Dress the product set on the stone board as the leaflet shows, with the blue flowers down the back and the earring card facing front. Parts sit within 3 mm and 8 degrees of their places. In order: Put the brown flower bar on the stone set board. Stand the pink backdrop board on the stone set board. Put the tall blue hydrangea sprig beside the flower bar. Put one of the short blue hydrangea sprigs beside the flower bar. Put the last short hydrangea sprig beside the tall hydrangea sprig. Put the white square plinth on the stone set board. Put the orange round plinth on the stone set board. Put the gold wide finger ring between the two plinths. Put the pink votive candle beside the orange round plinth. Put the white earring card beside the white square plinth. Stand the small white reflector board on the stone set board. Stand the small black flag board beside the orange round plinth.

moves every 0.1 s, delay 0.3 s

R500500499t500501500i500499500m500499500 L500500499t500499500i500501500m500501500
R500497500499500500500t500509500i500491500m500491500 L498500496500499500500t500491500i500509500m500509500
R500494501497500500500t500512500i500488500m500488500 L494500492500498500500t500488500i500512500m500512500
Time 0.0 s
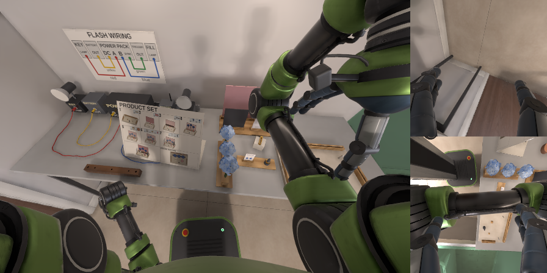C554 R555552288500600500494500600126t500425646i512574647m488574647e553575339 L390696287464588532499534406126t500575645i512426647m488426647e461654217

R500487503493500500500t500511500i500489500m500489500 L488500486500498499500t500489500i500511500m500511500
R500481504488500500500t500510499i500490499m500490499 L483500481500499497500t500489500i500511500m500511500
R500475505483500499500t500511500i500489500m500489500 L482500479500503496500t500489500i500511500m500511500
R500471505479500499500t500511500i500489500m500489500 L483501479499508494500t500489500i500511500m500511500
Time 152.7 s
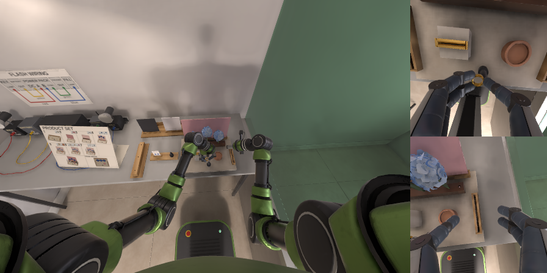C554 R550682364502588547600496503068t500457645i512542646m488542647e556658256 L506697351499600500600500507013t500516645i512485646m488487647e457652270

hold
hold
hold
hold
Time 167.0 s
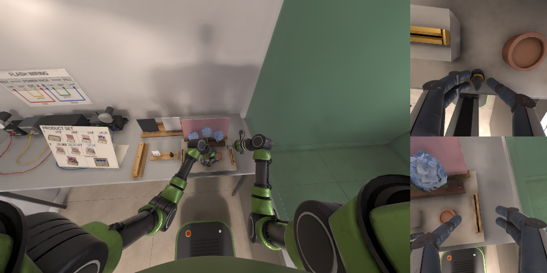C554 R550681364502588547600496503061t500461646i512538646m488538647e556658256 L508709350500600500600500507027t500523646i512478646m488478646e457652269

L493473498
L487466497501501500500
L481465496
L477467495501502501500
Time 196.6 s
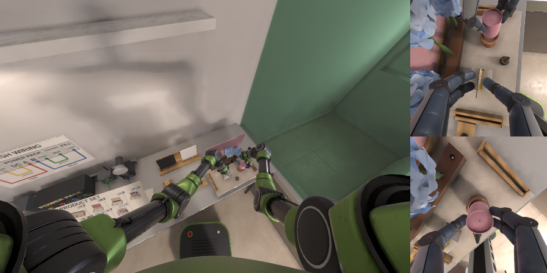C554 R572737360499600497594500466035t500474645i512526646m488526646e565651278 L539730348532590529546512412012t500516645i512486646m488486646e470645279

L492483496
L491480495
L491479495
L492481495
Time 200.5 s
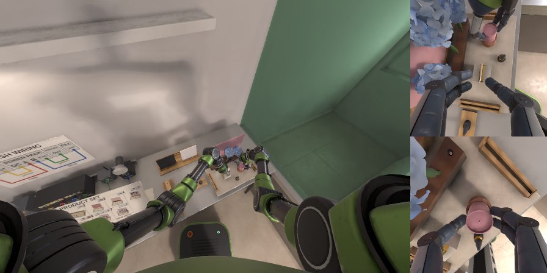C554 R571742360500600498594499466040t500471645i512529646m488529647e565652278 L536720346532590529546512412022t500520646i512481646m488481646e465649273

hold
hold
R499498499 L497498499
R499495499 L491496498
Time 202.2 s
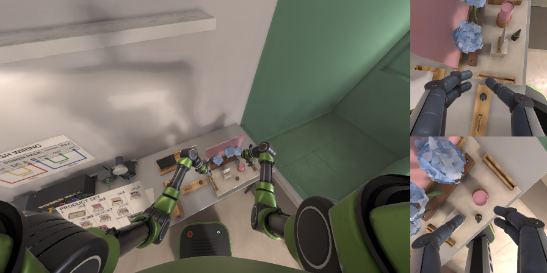C554 R568714354500600510596502473054t500464645i512535646m488535647e559657260 L505716344534588533548514413023t500521646i512481646m488481646e451656259

R494469487504497500500
R496479491
hold
hold
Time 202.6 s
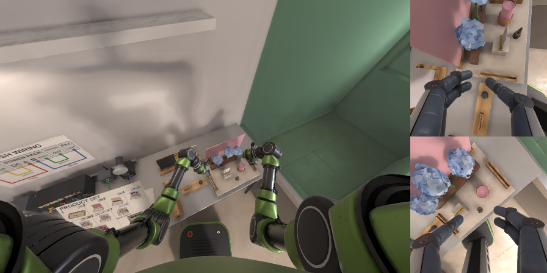C554 R566698348500598518598504478054t500464645i512535646m488535647e557658252 L504716344534588533548514413023t500521646i512481646m488481646e451656259

hold
hold
hold
B505505500
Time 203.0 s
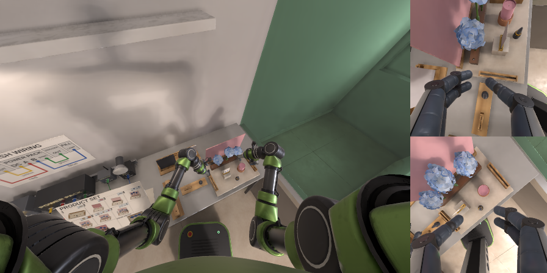C554 R565694347500598519598505479054t500464645i512535646m488535647e557658251 L504716344534588533548514413023t500521646i512481646m488481646e451656259

B516514500
R498499500 B528525501
R494500503500500500500 B536532501
B539536501
B537534501
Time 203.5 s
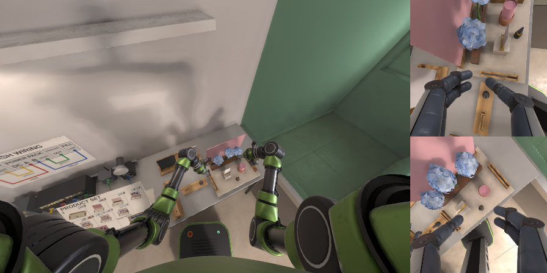C553 R564694348499598520598505479054t500464645i512535646m488535647e553658256 L502715346533588534548515414023t500521646i512481646m488481646e446656263

B529527501
R504498495 B517515500
hold
hold
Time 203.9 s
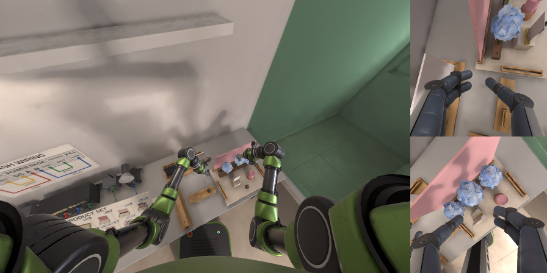C554 R566695346500598519598504479054t500464645i512535646m488535647e558658250 L505716344534588533548514413023t500521646i512481646m488481646e452656258

hold
hold
hold
hold
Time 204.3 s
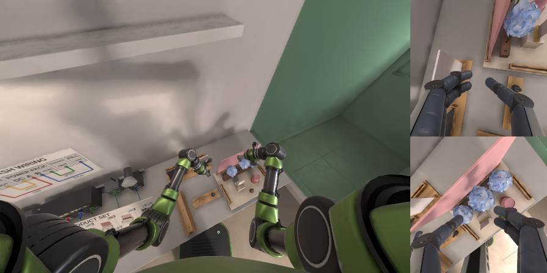C554 R565694346499598520598505479054t500464645i512535646m488535647e556658251 L504715344533588533548515413023t500521646i512481646m488481646e451656258

hold
hold
hold
hold
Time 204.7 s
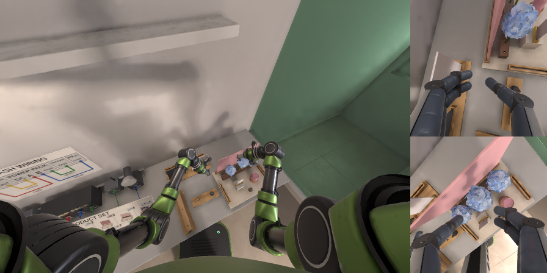C554 R565694346499598519598505479054t500464645i512535646m488535647e558658251 L504716344534588533548514413023t500521646i512481646m488481646e452656258

hold
hold
hold
L495498503
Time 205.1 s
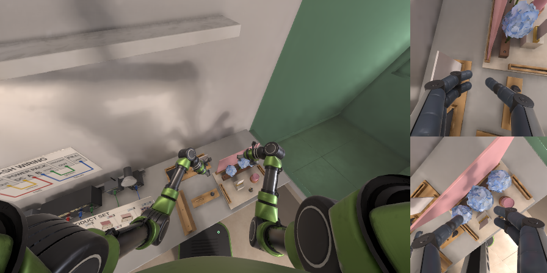C554 R565694347499598520598505479054t500464645i512535646m488535647e556658252 L503716344533588533548515413023t500521646i512481646m488481646e450656259

L491496507500500499500
L484493515500500498500
L477491522
L469489530500501497500
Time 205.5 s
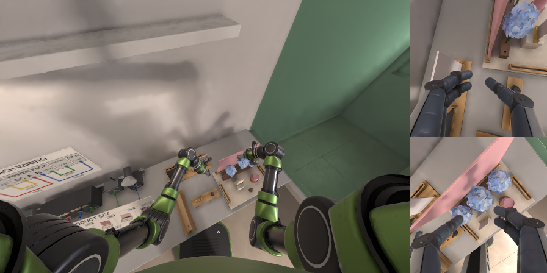C554 R565694347499598520598505479054t500464645i512535646m488535647e557658251 L503716345534588533548514413023t500521646i512481646m488481646e451656259

L463490535500501496500
L462493534500501496500
L466497529499500497500
L474500521500500498500
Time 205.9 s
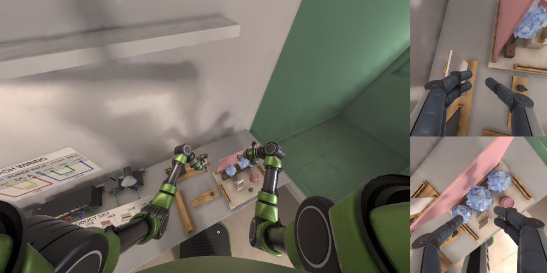C554 R565694347499598520598505479054t500464645i512535646m488535647e557658252 L496713352536587533548513413023t500521646i512481646m488481646e450654266

L482502513
L489502506500500499500
hold
hold
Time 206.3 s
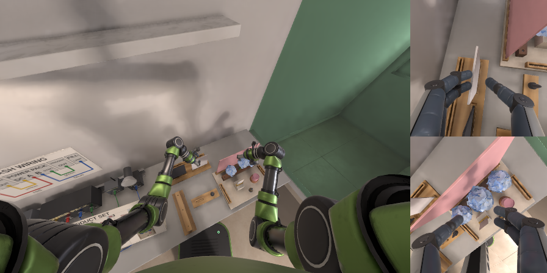C554 R565694346499598520598505479054t500464645i512535646m488535647e557658251 L486713361540586532548511413023t500521646i512481646m488481646e448652273

hold
hold
L501502500
L502506501
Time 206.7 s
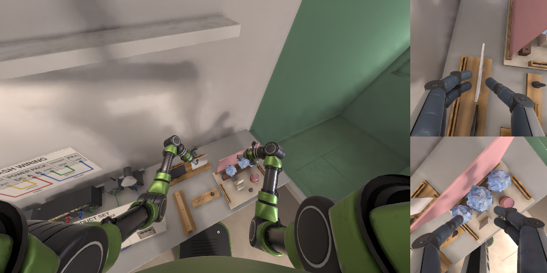C554 R565694346499598520598505479054t500464645i512535646m488535647e557658251 L485713362540586532548510413023t500521646i512481646m488481646e447651274

L505513503499500500500
L508518505
L510521505
L510521505
L508517503
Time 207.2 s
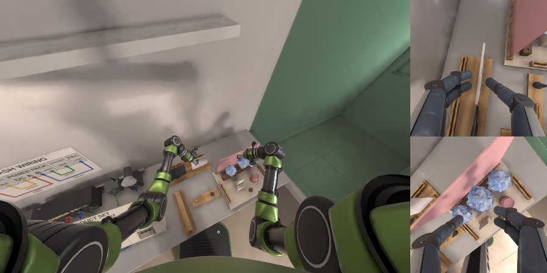C554 R565694347499598520598505479054t500464645i512535646m488535647e557658251 L486715363540586532548510413023t500521646i512481646m488481646e448650276

L506512502
hold
hold
hold
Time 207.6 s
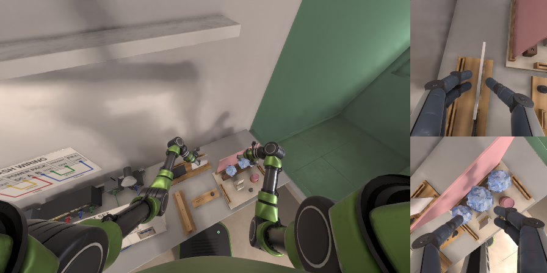C554 R565694346499598520598505479054t500464645i512535646m488535647e557658251 L489722365540586531548509413023t500521646i512481646m488481646e449649280

hold
Rt500504500i500496500m500496500 Lt500495500i500504500m500504500
Rt500512500i500488500m500488500 Li500505500
Rm500488500 Lt500495500m500504500
Rt500511500i500488500m500488500 Lt500494500i500505500m500504500
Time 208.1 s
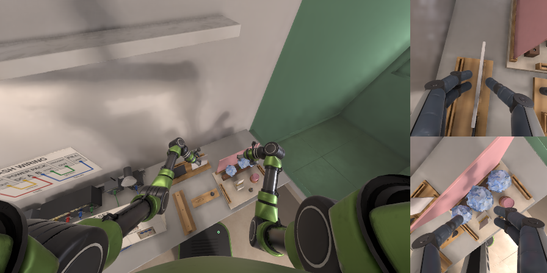C554 R565694346499598520598505479053t500465645i512534646m488534647e557658251 L489723365540586531548509413021t500520646i512481646m488481646e449648280

Rt500504499i500497499m500496499 Lt500495500i500505500m500504500
Rt500502500i500498500m500497500 Lt500494500i500505500m500504500
Rt500503499i500497499m500497499 Lt500494500i500505500m500505500
Rt500510497i500492498m500492498 Lt500494500i500505500m500505500
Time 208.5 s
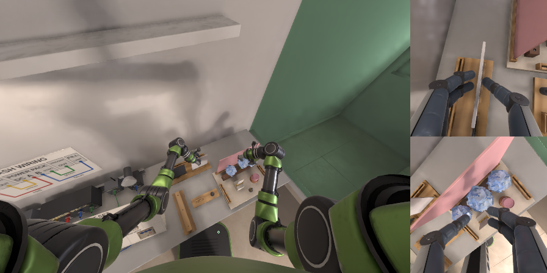C554 R565694346499598520598505479027t500477645i512522646m488521647e557658251 L489723365540586531548509413009t500513646i512487647m488486646e449648280

Rt500501500i500499500m500499500 Lt500499500i500501500m500505500
Rt500506499i500496499m500495499 Lt500494497i500505498m500504498
Rt500496502i500503501m500503501 Lt500483490i500513493m500512494
Ri500502501 Lt500473483i500521489m500519490
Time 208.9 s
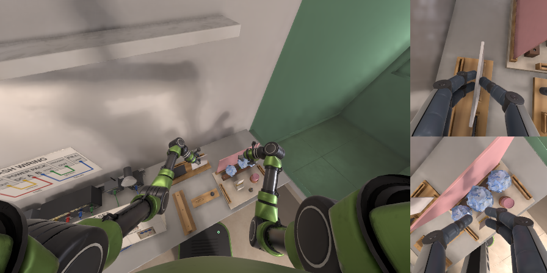C554 R565694346499598520598505479017t500483643i512517645m488517645e557658251 L489723365540586531548509413002t500509647i512490647m488490647e449648280

R499499499 Lt500472482i500522488m500521489
R496496500501498500500i500501501 L500496499t500474483
R492492501501496500500 L500493499t500474484
R484485502503492499500 L500487499
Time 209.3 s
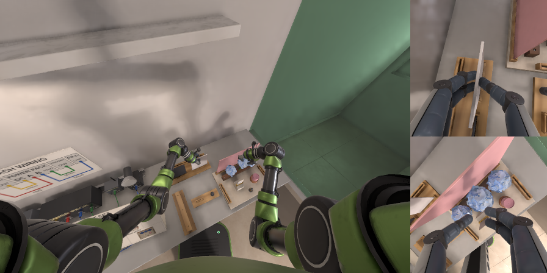C554 R565694346499598520598505479022t500480645i512519646m488519646e557658251 L489723365540586531548509413000t500507644i512491646m488491646e449648280

R478479503503489499500 L499481497
R473475504504486499500 L497474492500499501500
R472474503504486499500 L494468484500497501500
R476478502504488499500 L491465472500494501500
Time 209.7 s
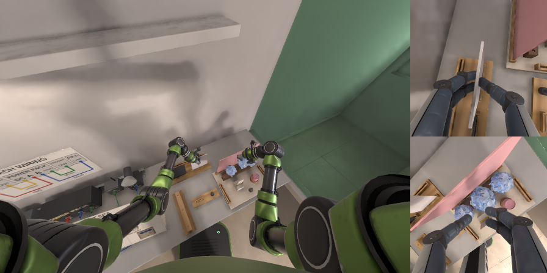C554 R561691347498598522599505486023t500479645i512520647m488519646e557658252 L489720365540586531548509413000t500506644i512491646m488491646e449649279

R482483501503491500500 L489464460500491501500
R489490500 L488466447500488501500
L487469438500487501500
L486473431500487501500
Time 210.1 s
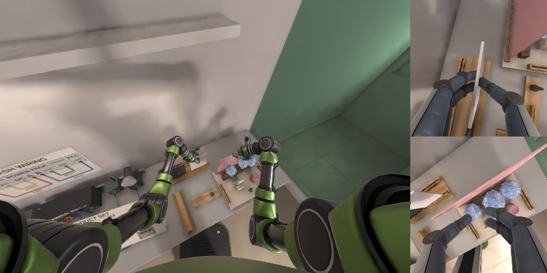C554 R553684349496597525600504500023t500479645i512520647m488519646e557658254 L487709357536587534553510416000t500506644i512491646m488491646e448653269

L486477429499488501500
L485479431499489500500
L484480436499491500500
L484481444499492499500
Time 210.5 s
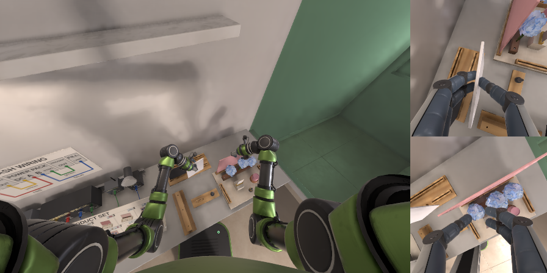C554 R552683349495597526600504502023t500479645i512520647m488519646e557658255 L483701340531587538563511423000t500506644i512491646m488491646e445658246

R500499499 L486482454500494499500
L489486466
L492490477500497500500t500475485m500521489
L495494487
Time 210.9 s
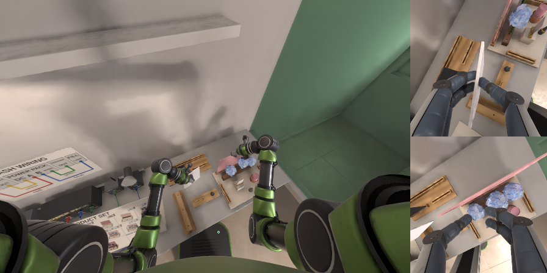C554 R552683349495597525600505502023t500479645i512520647m488519646e557658255 L478695322528587540570510429000t500506644i512491646m488491646e444657227

hold
hold
hold
hold
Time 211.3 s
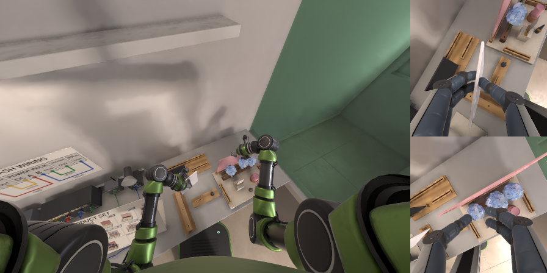C554 R553683349495597525600505501023t500479645i512520647m488519646e557658255 L476693316527587541572510431000t500506644i512491646m488491646e444656221

hold
L501500498
hold
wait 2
B500499501
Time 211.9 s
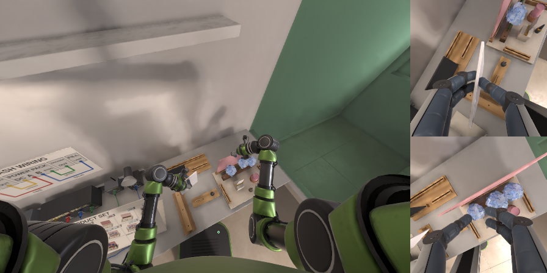C554 R553683349495597525600504501023t500479645i512520647m488519646e557658255 L476693316527587540572510431000t500506644i512491646m488491646e444656220

B501494509
Li500523488m500522488 B504484524
B507472542
B510462556
B512455565
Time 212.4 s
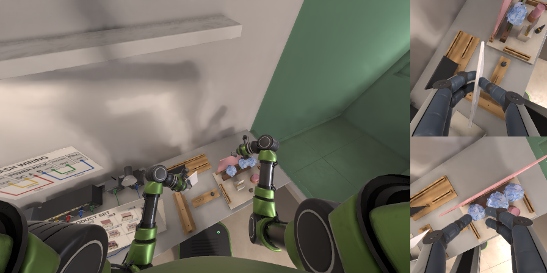C554 R553682350496597526600504501023t500479645i512520647m488519646e559658256 L477693316527587541572510431000t500507644i512491646m488491646e445656221

B513451570
B513452571
B512457565
B510464554
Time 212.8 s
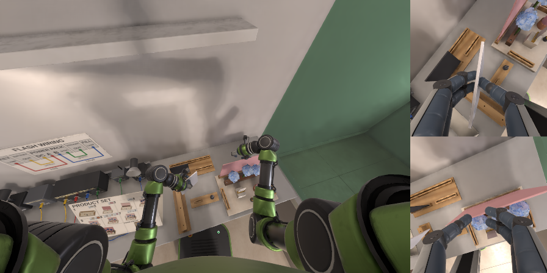C554 R553683350495597526600505501023t500479645i512520647m488519646e557658256 L476693316527587541572510431000t500507644i512491646m488491646e443656221

B507473540
B503485523
hold
hold
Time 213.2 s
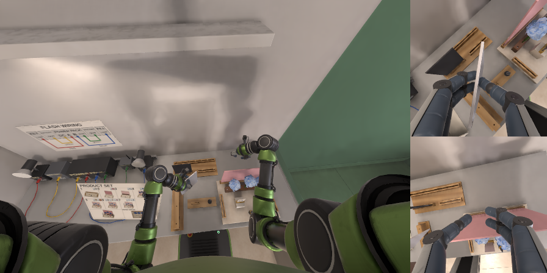C554 R552683349495597525600505502023t500479645i512520647m488519646e555658255 L475693316526588540572510431000t500507644i512491646m488491646e442656220

hold
Lt500476486
hold
hold
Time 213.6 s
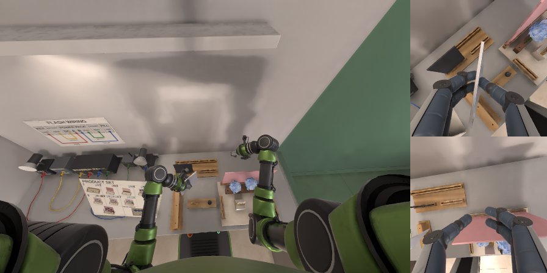C554 R552683349495597526600504502023t500479645i512520647m488519646e557658255 L476693316527587541572510431000t500507644i512491646m488491646e444656220

R497502500500498500500
R491503500501495500500
R481507501502490501500
R473510503503486501500
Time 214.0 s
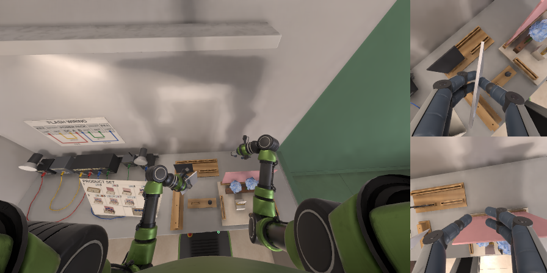C554 R552683349495597525600505502023t500479645i512520647m488519646e556658255 L476693316527588540572510431000t500507644i512491646m488491646e443656220

R465515505503481502500
R459518507504477502500
R455520507504475502500
R453520507505474502500
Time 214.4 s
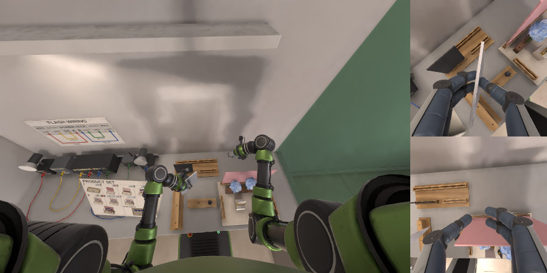C554 R546686351491596527599505515023t500479645i512520647m488519646e557658256 L476693316527587541572510431000t500507644i512491646m488491646e444656221

R452520506505474502500
R451519506505474503500
R451519505505474503500
R451519504506473503500
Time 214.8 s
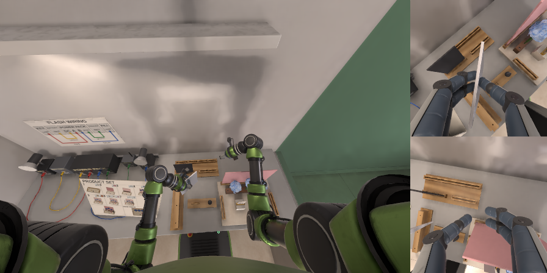C554 R531692353482594527591505541023t500479645i512520647m488519646e555657260 L476693316527587540572510431000t500507644i512491646m488491646e444656220

R451518504506473502500
R451518503506474502500
R451517502506474502500
R451516501505474503500
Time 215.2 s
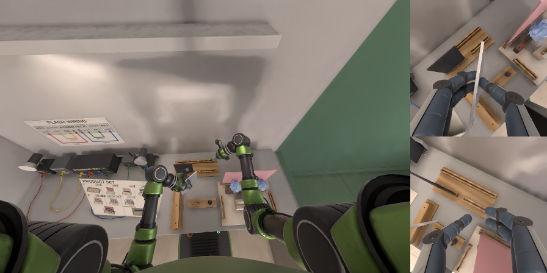C554 R516698355472592526576504565023t500479645i512520647m488519646e553656266 L476693316527587540572510431000t500507644i512491646m488491646e444656220

R451515500505474503500
R450514499506474503500
R450514498506474502500
R450514497506474502500
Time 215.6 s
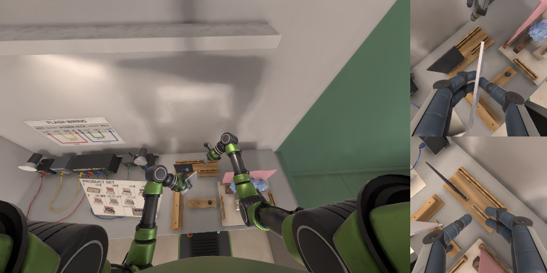C554 R501704356463590522555502584023t500479645i512520647m488519646e549654274 L476693316527587540572510431000t500507644i512491646m488491646e444656220

R451514496506474502500
R452513495506474502500
R456512494506476502500
R461509494506479502500
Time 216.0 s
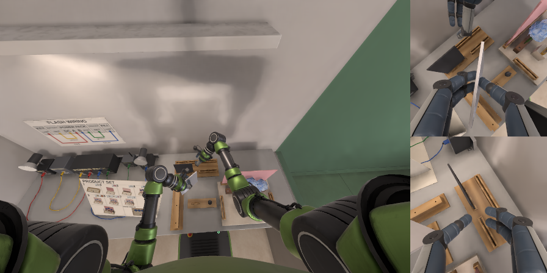C554 R485708356456588517530497595023t500479645i512520647m488519646e543650282 L476693316527587540572510431000t500507644i512491646m488491646e444656220

R470507495505484502500
R478505496504488501500
hold
R494501498
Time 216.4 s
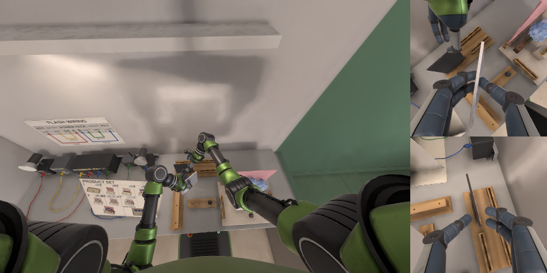C554 R472712354451586511506491599023t500479645i512520647m488519646e536646288 L476693316527587540572510431000t500507644i512491646m488491646e444656220

Lt500477487m500523487
hold
hold
R499502499
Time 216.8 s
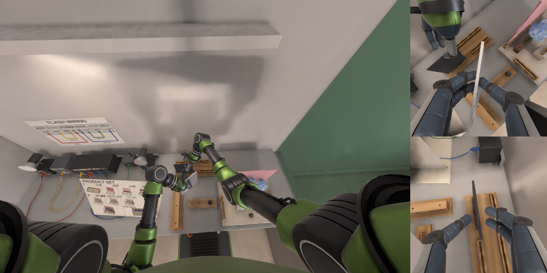C554 R469713354450586509500489599023t500479645i512520647m488519646e534644290 L476693316527587540572510431000t500507645i512491646m488491646e444656220

R497505499500499500500
R493512499
R490517499500499499500
R489521498
R489521498
